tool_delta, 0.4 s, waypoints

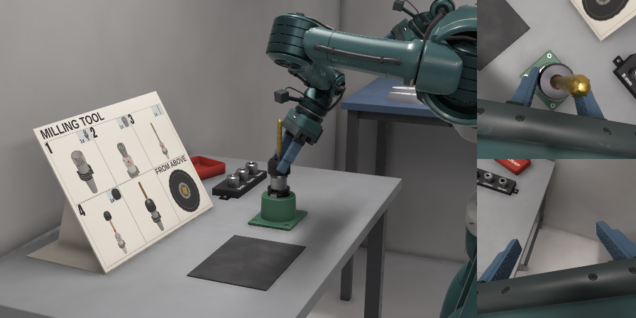R 377 305 2022, -71 67 24, -1 -34 94, 110. L 89 468 1597, -50 86 -12, -22 1 98, 49. Base. Camera 599, 0 28 96, 100 0 0

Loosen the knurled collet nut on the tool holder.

R500500500 L499501499540500431488 B500500500
